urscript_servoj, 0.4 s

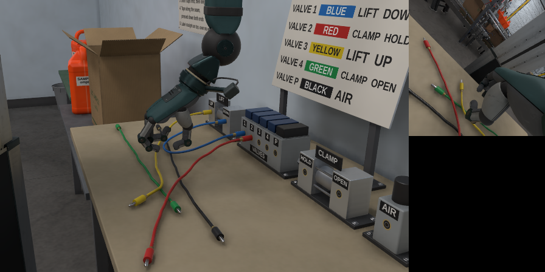R joints -14 72 109 35 169, 307 54 100, -3 11 -99, -92 -39 -1, 14, tips 17 26 106, 17 68 108, 6 44 74. Torso joints 935. Base. Camera 444 -746 406, -7 95 -32, 100 8 1
servoj([-0.2472, 1.2632, 1.9029, 0.6181, 2.9448])
rq_move(217)
set_thumb([0.017, 0.026, 0.106])
set_index([0.017, 0.068, 0.108])
set_middle([0.006, 0.044, 0.074])
set_torso([0.935])
set_base([0.000, 0.000, 0.0000])

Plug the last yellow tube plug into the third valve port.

servoj([-0.3264, 1.4006, 1.9096, 0.4763, 2.9699])
rq_move(216)
set_index([0.017, 0.067, 0.107])
set_middle([0.006, 0.043, 0.074])
set_base([0.000, 0.000, -0.0001])
